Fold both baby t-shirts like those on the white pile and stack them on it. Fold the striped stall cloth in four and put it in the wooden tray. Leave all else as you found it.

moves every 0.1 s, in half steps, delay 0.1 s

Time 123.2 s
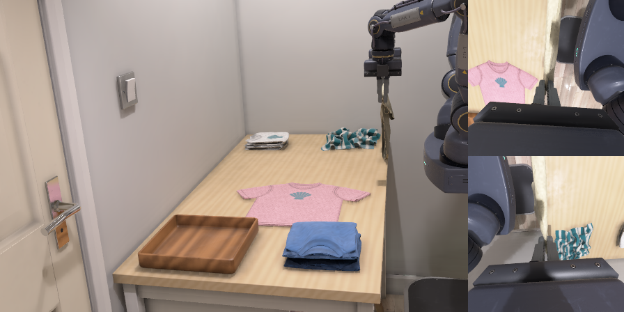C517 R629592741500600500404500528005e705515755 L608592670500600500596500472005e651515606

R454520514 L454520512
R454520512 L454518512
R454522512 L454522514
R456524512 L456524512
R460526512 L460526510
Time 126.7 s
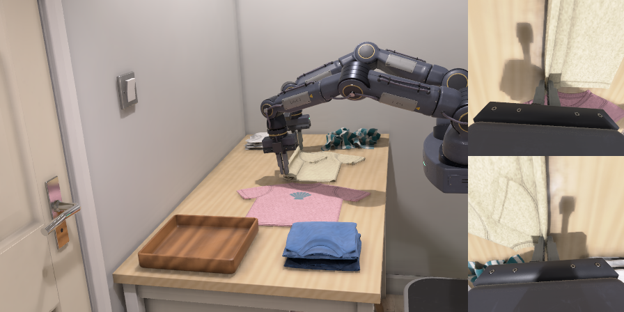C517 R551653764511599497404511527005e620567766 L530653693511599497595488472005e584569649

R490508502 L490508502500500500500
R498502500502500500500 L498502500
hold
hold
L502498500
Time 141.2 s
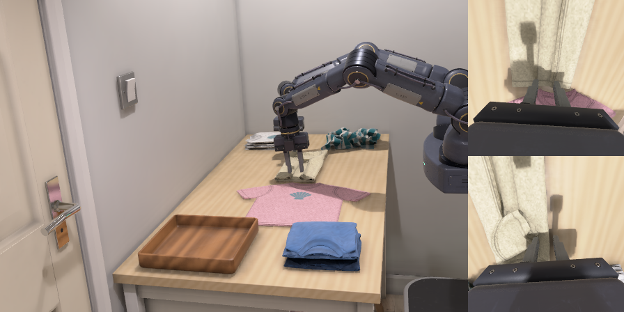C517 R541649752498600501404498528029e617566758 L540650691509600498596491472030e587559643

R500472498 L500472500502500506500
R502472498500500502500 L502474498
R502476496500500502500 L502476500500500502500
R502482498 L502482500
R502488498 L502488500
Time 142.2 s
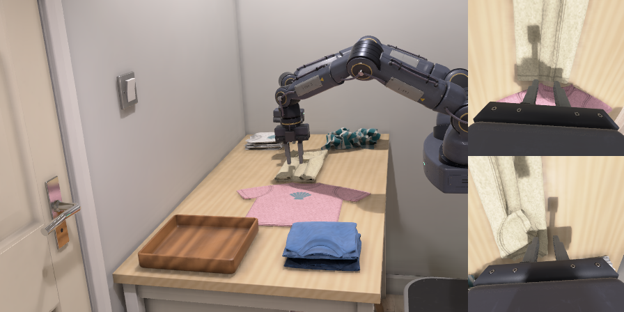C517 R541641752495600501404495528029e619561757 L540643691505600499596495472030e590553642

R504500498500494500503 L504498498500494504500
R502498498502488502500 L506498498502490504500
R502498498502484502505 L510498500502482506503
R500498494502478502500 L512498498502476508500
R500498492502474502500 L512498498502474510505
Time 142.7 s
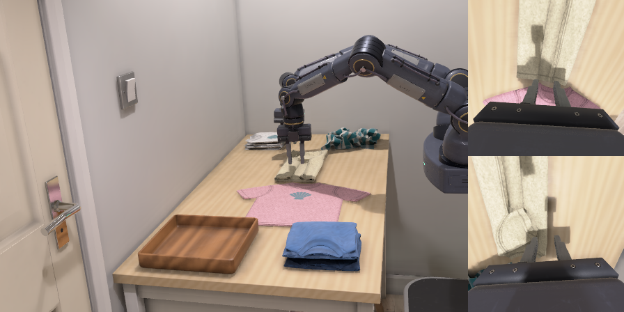C517 R541642751494600502402494518034e619561758 L541643691501600500599499483030e591551641

R498498488502472500500 L512498498504472512500
R498498486502472500503 L512498498504470512500
R498500482502472502500 L512498500506470510500
R496498482502472502500 L512498500506472510500
R496498478502470502500 L512498498506472510500
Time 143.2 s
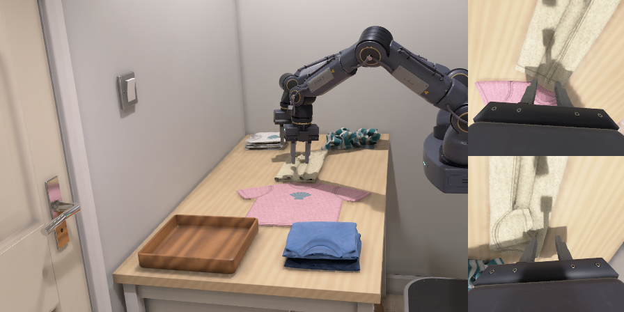C517 R540642747493600502401493491037e619561757 L544643690490599503599509510035e596544640

R496498476504472502500 L510498500506472510503
R496498474504470500500 L510498500508470510500
R496498474502470500503 L510498500508472508504
R494500472502472502500 L510498500508472508500
R494500472502472502500 L510498500508472508500
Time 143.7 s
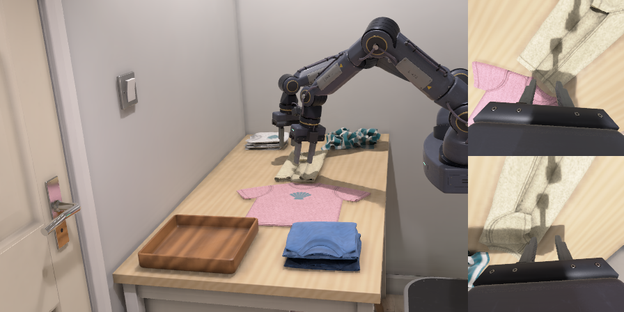C517 R538642741491600503407493463037e617562754 L546643690480598506591516537039e601538641

R494498470504470500500 L510498500510472508500
R492498470504470500500 L508498500510472510500
R492500468502470502500 L506498500510472508500
R494500466502470502500 L506500502512472508500
R492500458504468500500 L508500502514470508500
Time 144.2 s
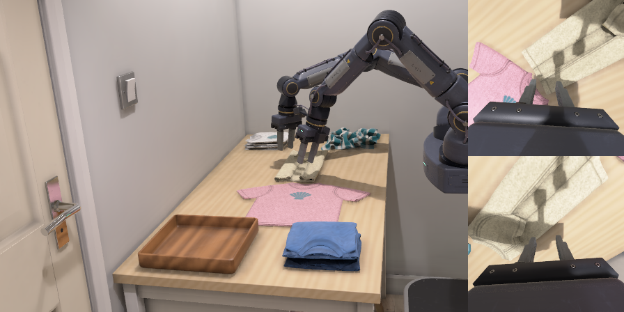C517 R535642733490599503421494439040e615564750 L548643690471595508576518562039e606533645

R490502452504466500500 L508500500514470508500
R488504444504466500500 L506502500514470508500
R488506436504464502500 L506504502514468508500
R488508434504466502500 L506508502514470508500
R488508436504468500500 L506510502516472506500
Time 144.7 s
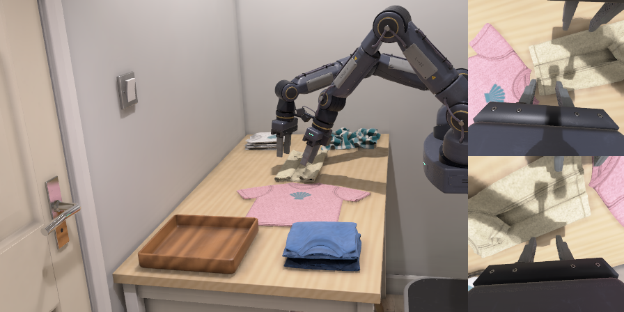C517 R532643717489599503445496416040e612568741 L549644691461591511554513583039e612530652

R488512434504470500500 L506512502516472506500
R490514442504474500500 L504512502514476506500
R494518450502478500500 L504514504512480506500
R496522460502484500500 L502518502510484504500
R500530472502490502500 L502524502506488502500
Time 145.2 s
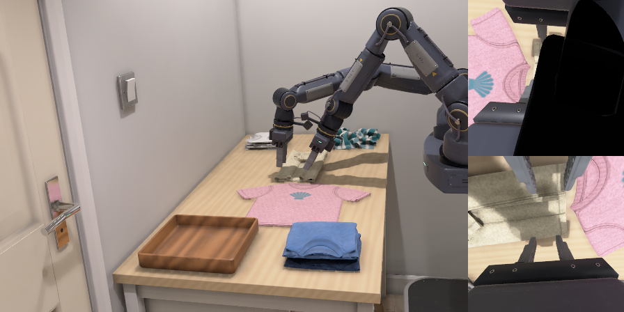C517 R528648702489599503468500405040e609577727 L550648691454588513533503594039e617531664

R502534482500494502500 L500528500504492502500
R502528490 L500524502
R502518496500498500500 L500514500502498500500
R502506498 L502506500
hold
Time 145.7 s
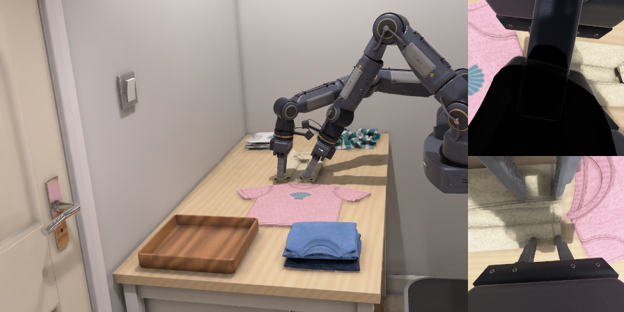C517 R528655698488599504472500404040e608583723 L550654692452587514527500596039e617535671

hold
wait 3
R502502500 L502500500
R502504500 L502504500
R504506500 L502506500
R504506502 L502504500
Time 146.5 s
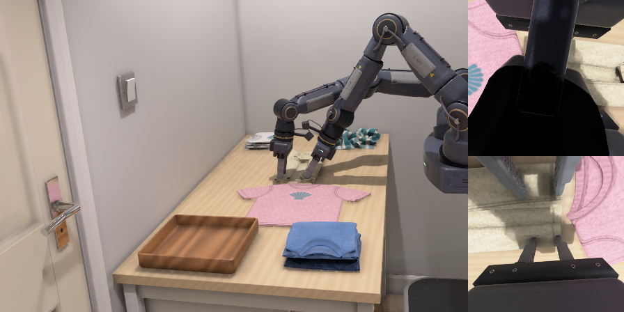C517 R528655698488599504472500404040e608583722 L550654692452587514528500596039e617536671

R502506502 L502504500
R502506500 L502504500
R504506500 L502506500
R504506500 L502506500
hold
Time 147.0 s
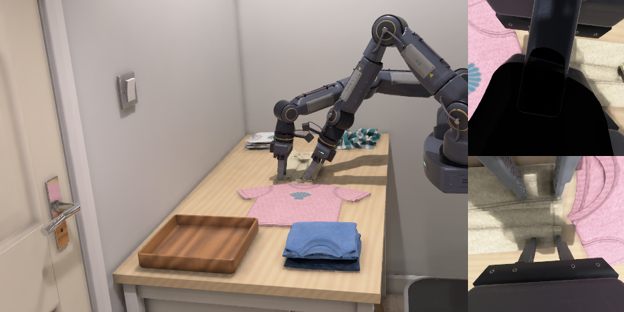C517 R528657698488599503472500404040e608584723 L550656692452587514528500596039e616537672

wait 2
L502506500
hold
R504508500500500500494 L502504500500500500494
R504508502
R504506502500500498490 L502504502500500500490
R504506504500500498490 L502504504500500500490
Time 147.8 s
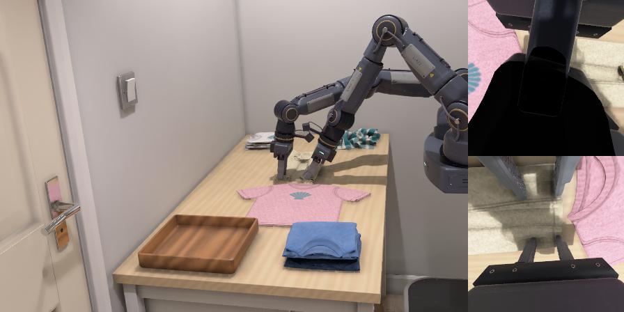C517 R528657698488599503472499404040e608584723 L550656692452586514527500596039e616537673

R504506504502500500490 L502504504500500500490
R504506504502500500494 L504504502500500498495
R506506506502500500490 L504504504500500498490
R506506506500500500490 L504504504500500500490
R504506506500500498490 L504504504500500500490
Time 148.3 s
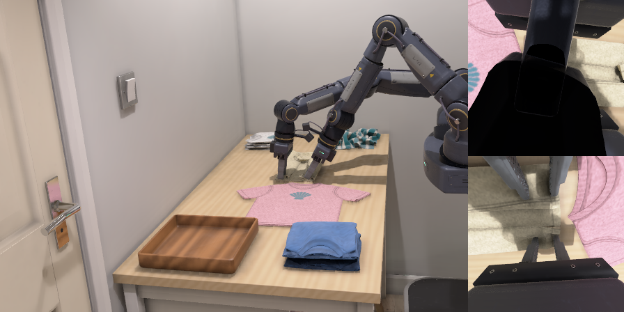C517 R528657699488599503472500404025e608583724 L550656693452586514527500596025e617537674

R504506504 L504504504500500498496
R504508504502500500496 L504506504500500498496
hold
R506506504500500500494 L504504504500502500492
R506506506 L504504504500502500492
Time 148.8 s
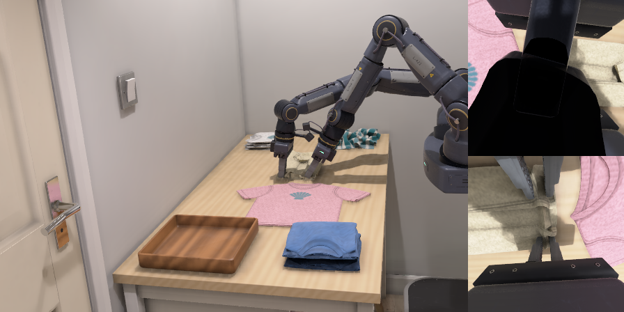C517 R528656700488599503472500404014e608583724 L550656693452586514527500596017e617537674

R504508506500500498497 L504504504500500500494
R504508506 L504504504
R504506506 L504506504500500498495
R504506506502500500500 L504506504500500498495
R504506506 L504504504
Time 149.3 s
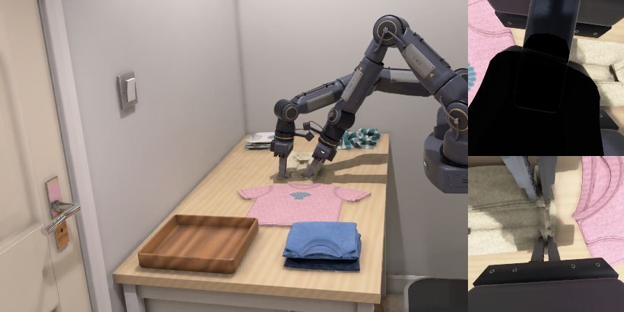C517 R529656700488599503472499404007e608582725 L550656694451586514527500596007e618538675

hold
hold
R504508504
L502506502
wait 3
R504498504 L502496502
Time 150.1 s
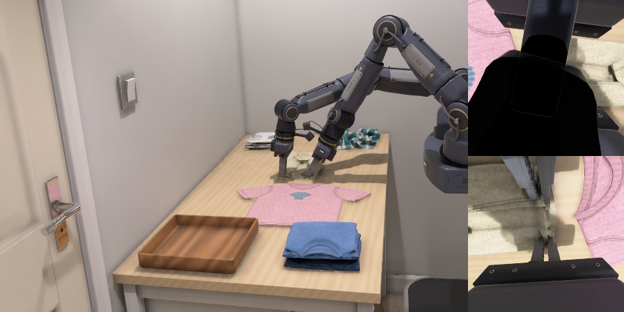C517 R529656701488599503472499404007e608582726 L551656695452586514527500596007e618538675

R504490506 L502486502
R504478506 L504476504
R506466508500498500500 L506466506500502500500
R508458512 L506458512
R508458516 L506456514
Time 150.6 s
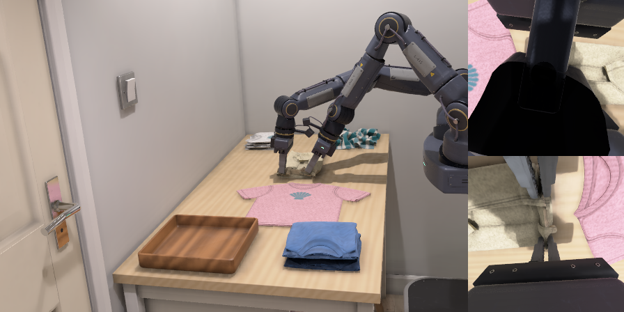C517 R529652702488599503472500404007e608578727 L551651696452587514528500596007e619534672

R508458518 L506458518498500500500
R508460520 L508460522
R510460526 L510460528498500500500
R512462532498500500500 L512462530
R512466536496500500500 L512466534496498500500
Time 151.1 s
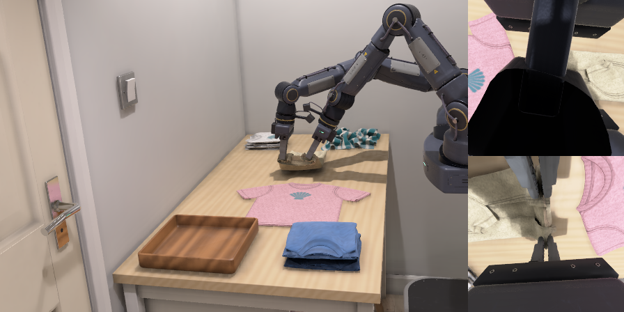C517 R531641707488599503473500404007e610570733 L553640701452587513528501596007e624529668

R512470536494500500500 L514472534494498502500
R514474538494500502500 L514476538
R514478538496500502500 L514478540496498502500
R514482538496500502500 L514480540494498502500
R514484542494498502500 L514484540494498502500
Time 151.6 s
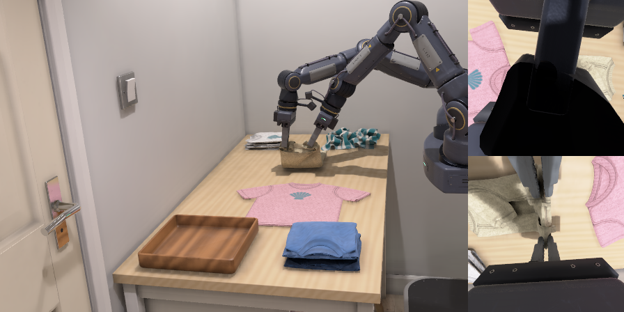C517 R534634718487599499473495404007e615562744 L556633711451587509527505596007e630527672

R514484544492498502500 L516488542494498502500
R516488544492500502500 L516488544494498502500
R516494540492500502500 L514494542492498502500
R514498540492500502500 L514498540492498502500
R514504542492500502500 L514504542494498502500
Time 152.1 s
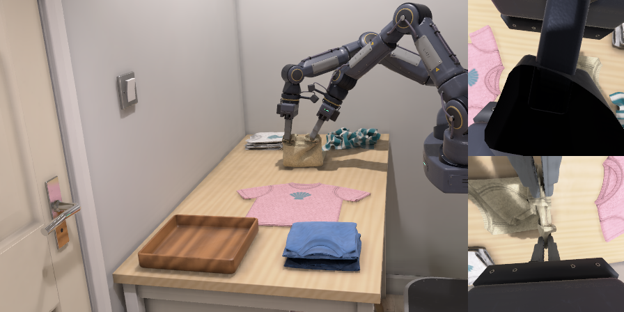C517 R538631729485599492474488404007e620557756 L559630723449586502525512596007e635531680

R514508542492500502500 L514508542492498502500
R514512542492500502500 L514512540492498504500
R514514540490498502500 L514514540492498504500
R514516538490498502500 L514516536492498504500
R512518536492500504500 L514518536492498502500
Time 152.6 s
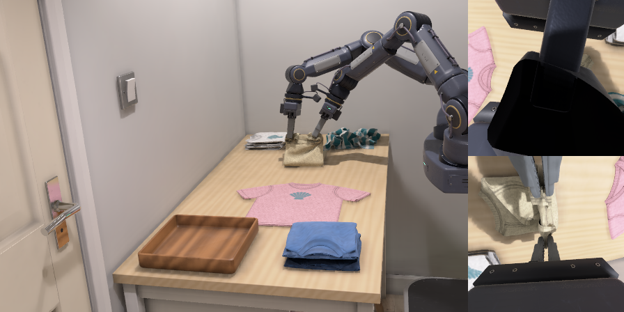C517 R541634741484597484474480405007e625558767 L563632735447585495522520595007e639538690

R512520534492500504500 L512522534492498502500
R512524534490500502500 L512526532492498502500
R512530532490500502500 L512528530492498504500
R510532528492500504500 L512530528492498504500
R510532524494500502500 L510534524492498502500
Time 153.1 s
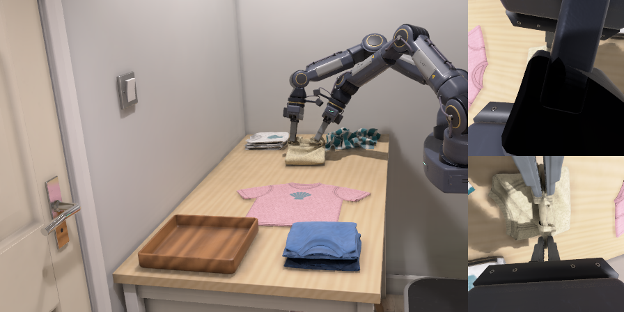C517 R544640752481595475475471408007e630562777 L566639745445583487520528594006e641549700

R508534520494500502500 L508536522494498502500
R506532516494500502500 L506534518496498502500
R506528512496500502500 L504528512
R504520506 L504520506498500500500
R502512502498500500500 L502510502
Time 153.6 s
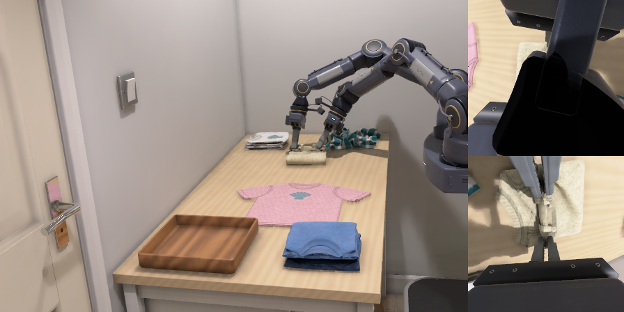C517 R546650757479593470476465409007e631568783 L568649751444581481518533593006e640561706

L502504498
R502500500 L502500498
hold
hold
hold
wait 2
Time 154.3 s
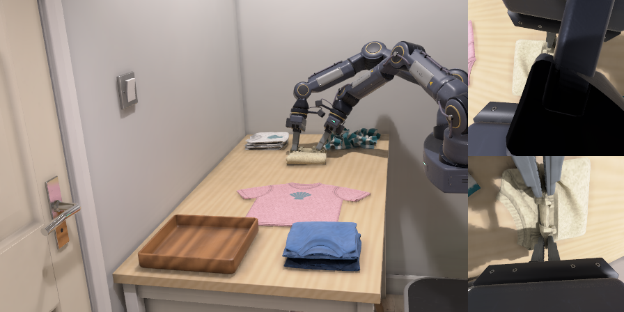C517 R546652758479593469476465410007e631569783 L568650751444581481518534592006e640562707

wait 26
R500496496 L500498498
R500494496 L500496496
R498490494 L500492494
R496488492 L498490494500500502500
R496488488500500502500 L496490494
R496490488 L496492492
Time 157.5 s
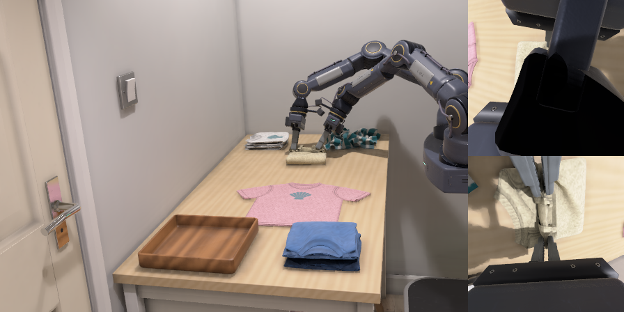C517 R545650757479593469476465410007e631569783 L568649751444580481518534592006e640562707

R494494488 L496494490
R494498488 L496496490
R496502488 L496500490
R496504488 L496504490
R496506488 L496506490
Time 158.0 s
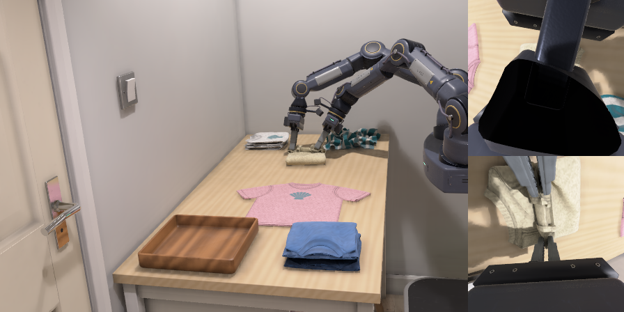C517 R544649754478593469476464410007e630569781 L566648749444580481517534592006e640560706

R496506490 L498506492
R498506494 L500504494
R500504496 L500504496
L500502496
hold
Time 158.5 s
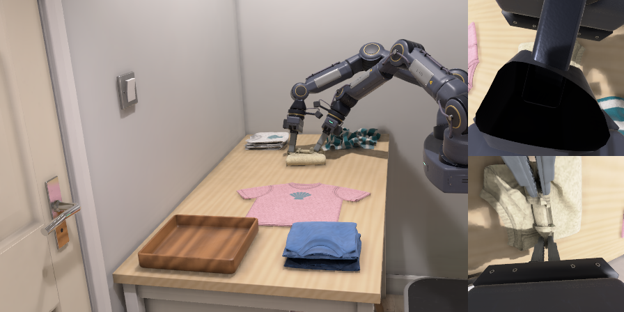C517 R543651753478593469476464410007e628570780 L565650747444580481517534592006e639561706

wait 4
R500498496
hold
hold
hold
L502498500
R502498502502500500516 L502498502500498500516
R502498506 L502498504502498498500
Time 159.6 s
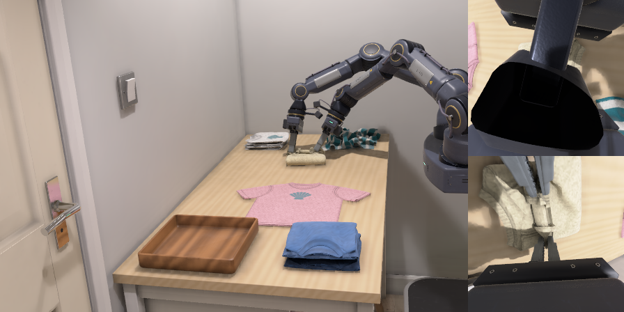C517 R542651752478593469476464410007e628570780 L565650748444580481517534592006e639561706

R504498508504502498523 L504498508502500498524
R504498512504504498500 L504496514504502496500
R504496516506504498500 L504498518506502496500
R506498524506506496500 L504498520506500496500
R506498524506506494500 L504498524508502496500
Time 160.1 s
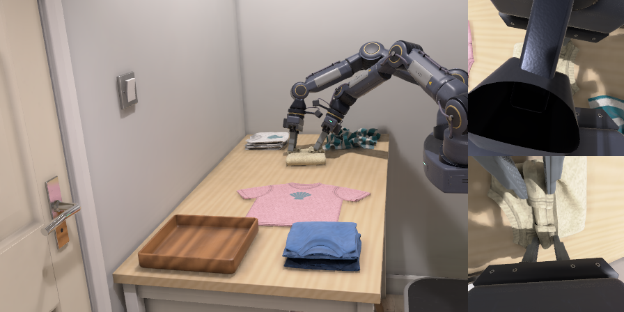C517 R543651756479594473474468409030e629569780 L566650751446582483518531593030e638562706

R506498526508506494500 L504498526508502496500
R504498524508506494500 L506498526508502496500
R504498522508506494500 L506498520510502496500
R504498516508504496500 L502496516510502498500
R504496508508502496500 L502496508508502498500
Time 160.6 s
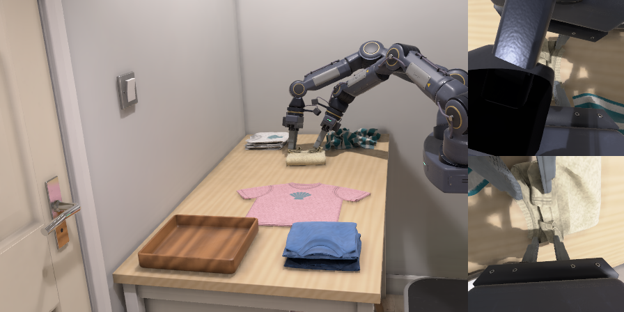C517 R544651763483597480467475409030e628568778 L567650758449585490521523595030e636563706

R502494504508502496500 L504496504508502498500
R502490502508500498500 L502490500508502498500
R502486500508500498500 L502486500508502498500
R502480500508500496500 L502480500508502498500
R502476500508500496500 L504478498508502496500
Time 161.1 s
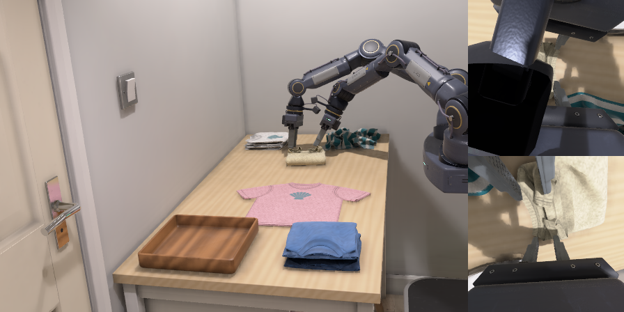C517 R544649765486598487465483408030e627566776 L567648760450587498523516596030e635560704

R502474500508500498500 L504472498508502498500
R502472498508500498500 L504472498506502498500
R502472498506500496500 L504472498506502498500
R502474498506500498500 L502476496506502498500
R502482500 L502482498
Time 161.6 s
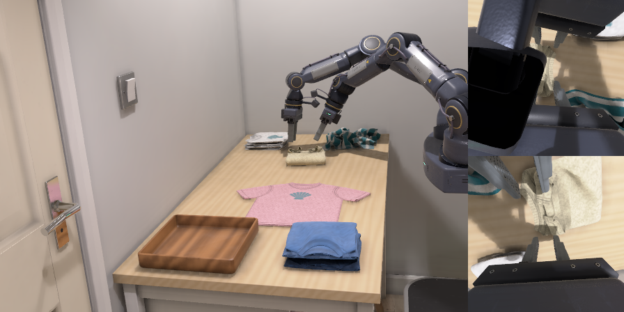C517 R545643765489599494465490407030e626562772 L568642760453588504525509596030e635553700

R502490498502500498500 L502488498502500500500
hold
R502498496
hold
hold
R500498496 L500496488
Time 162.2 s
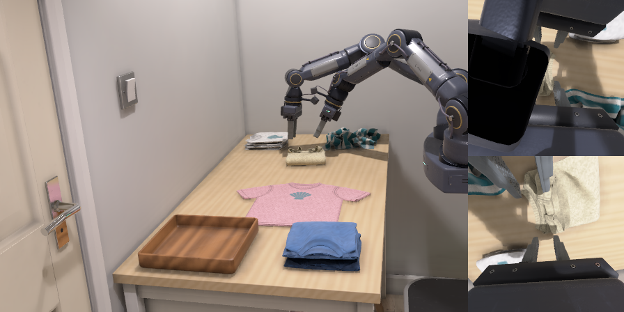C517 R545640765490599496465493407030e626561771 L568639760453588506526507596030e635551699

R500498494502500500503 L500494476500502498503
R500498490 L496490456500506496500
R498498486502498500505 L494488436498508494504
R498498482 L492484420498510494500
R498498480502498500504 L492484410498512492503
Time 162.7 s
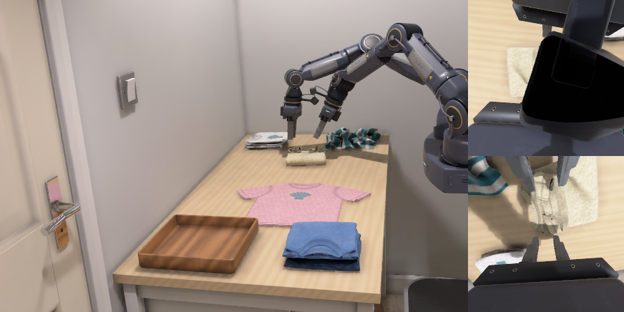C517 R544640764490599497465494406033e625561770 L567638751456589507529507595034e633544693

R498496478502498500500 L490484406496514492500
R500498478502496498500 L490486406496516492500
R500498478 L490486406496516492500
R500498478502498500503 L490488402494516492504
R500498476502496500500 L490490406492516494500
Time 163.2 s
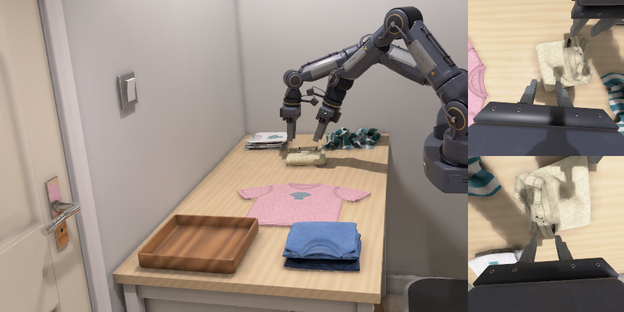C517 R543640758491600498467495406037e624561767 L564634726463592510543507590037e626531674

R502498476502496498500 L490492402490518494500
R502498474502496498500 L490494404492520494500
R504500472502496498500e494506492 L490494404492520494504
R508500468502496498500 L490494402490522494500
R512500468502496498503 L490494402490524494500
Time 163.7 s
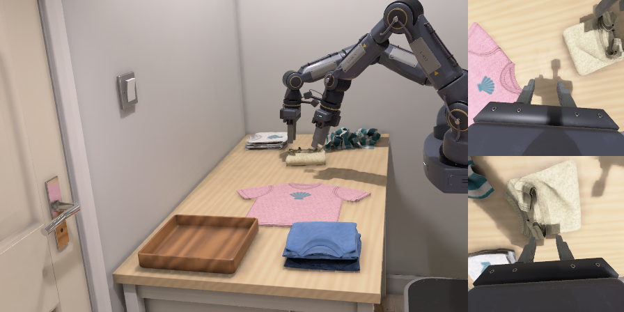C517 R543640752493600500471497404040e622560764 L561632700470595509559511580045e621525653

R512500466502494498500 L490494400490524494500
R514502466500494496504 L490494404490526494503
R514502466500494496500 L490494402490528494500
R514502468500494498500 L488496402490528494500
R516502470500496498500 L488496404492528494500
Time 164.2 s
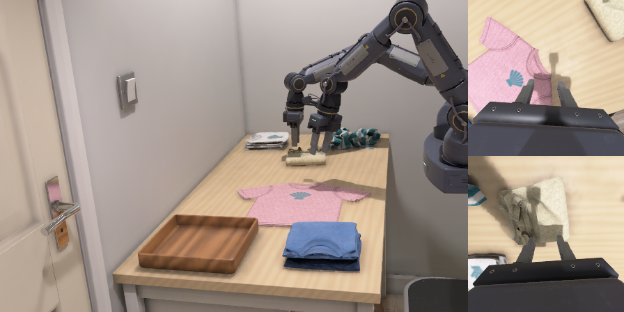C517 R546641743496600500476499403044e622559761 L557631674478597507577514562048e619523633

R516504472500496498500 L488496406492530492500
R514504476500496498500 L486498406492530494500
R514504480500496498500 L484498408492530494503
R512504484500496498500 L486498410492530494500
R510504488500496498500 L486500412494530494500
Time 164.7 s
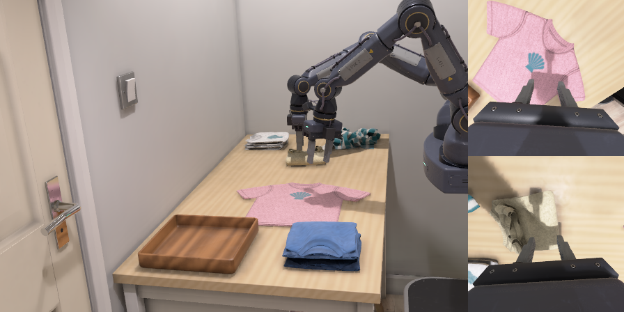C517 R550643736498600501480500402044e621558759 L553630647485599504592512537048e618524618

R510508490500496498500 L484502412494532494500
R510508490500496500500 L482504414494532494500
R510510492500496500500 L482506414494534494500
R510512492 L482508416494534494500
R510514492498498498500 L482510416494534494500
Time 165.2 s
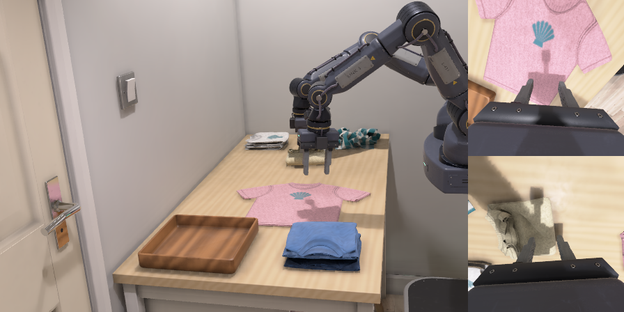C517 R552645733499600501483501401044e621558759 L548632623493600503599507508051e616529608

R508514494 L484512418496534494500
R506514496500498500500 L486510426498532494500
R506512498500496500500 L486508438498528496500
R506508500 L490506458498520498500
R504504502 L496502476498512498500
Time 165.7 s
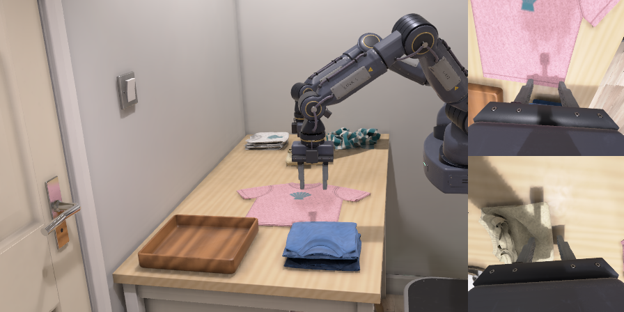C517 R553649731500600500486500401044e620559759 L543635602499600501597501477051e612536601

L500500490
hold
hold
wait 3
R504498504 L502496504
hold
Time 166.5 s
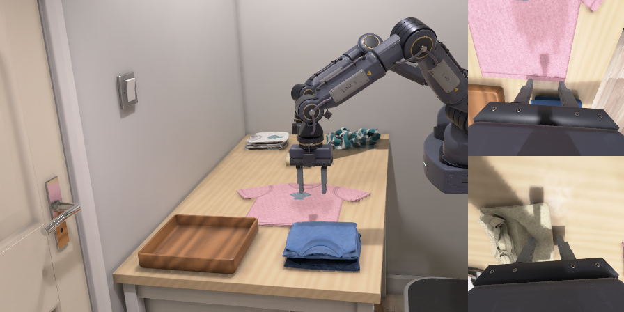C517 R554650731500600500486500401044e620559759 L542635599500600500596500472051e611537600

hold
hold
R502504500
R502510498
R502516496
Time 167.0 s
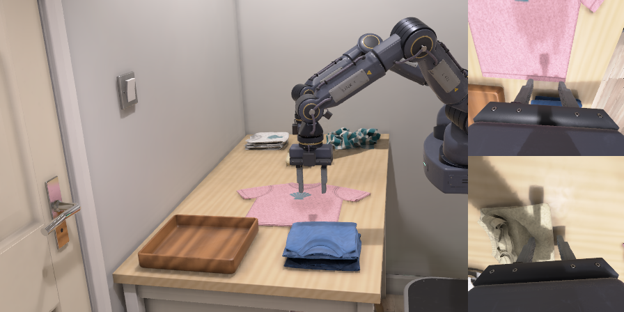C517 R554650731500600500486500401044e620559759 L542635599500600500596500472051e611537600

R502520496
R502518496
R502512498
R502506500
hold
